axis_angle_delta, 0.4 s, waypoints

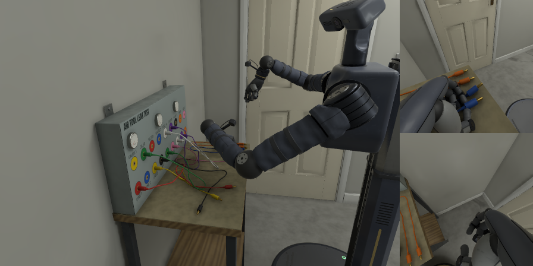R 466 -303 1050, -8 52 -85, 70 -58 -42, 11, tips 17 28 106, 17 66 108, 6 43 74, -10 40 66, -22 39 60. L 468 -42 856, -46 -5 -89, -11 99 0, 2, tips 18 -34 105, 18 -59 107, 7 -43 74, -10 -40 66, -22 -39 59. Base. Camera 170 988 1369, 40 -85 -35, -91 -41 -5

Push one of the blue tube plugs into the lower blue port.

right position: 0.0 0.0 0.0; gripper: 1.1; thumb: 0.0 0.0 0.0; index: 0.0 0.0 0.0; middle: 0.0 0.0 0.0; little: 0.0 0.0 0.0
left position: 0.1 0.2 1.1; rotation: 0.30 0.02 0.95 3.6; gripper: 0.0; thumb: 0.3 -2.5 -1.5; index: 0.5 2.3 -1.6; middle: 0.0 0.0 -0.5; ring: 0.0 0.0 -0.5; little: 0.1 0.0 -0.4
base: 0.0 0.0 0.0
